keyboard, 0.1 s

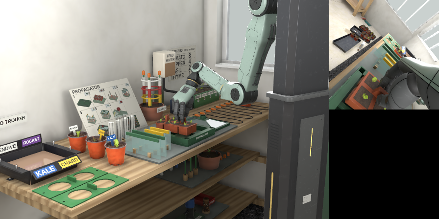R 79 562 2015, -14 99 9, -61 -2 -79, 7, tips 19 39 148, 30 65 150, 8 65 150, -14 52 67. Camera 684, 0 25 97, 100 1 0

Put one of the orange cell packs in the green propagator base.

> f5 x7
